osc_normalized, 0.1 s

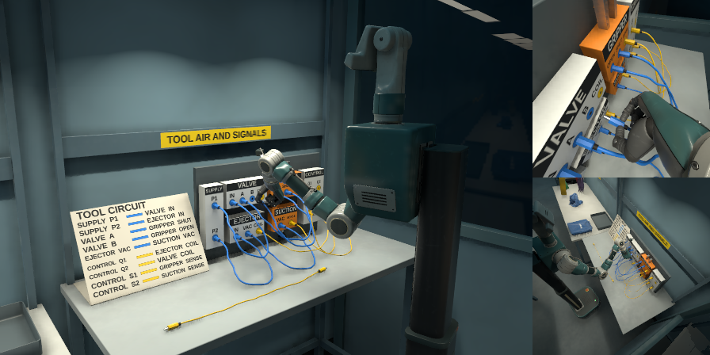R 615 -225 217, 55 16 -82, -25 -91 -34, 1, tips 18 35 106, 18 57 108, 6 45 63, -10 43 56, -22 42 51. Base. Camera -340 1050 661, 58 -79 -21, -81 -59 1

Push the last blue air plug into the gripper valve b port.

[0.014, -0.001, -0.008, 0.000, 0.000, 0.000, 1.00, 0.000, 0.000, 0.000, 0.000, 0.000, 0.000, 0.000, 0.000, 0.000, 0.000, 0.000, 0.000, 0.000, 0.000, 0.000, 0.000, 0.000, 0.000]
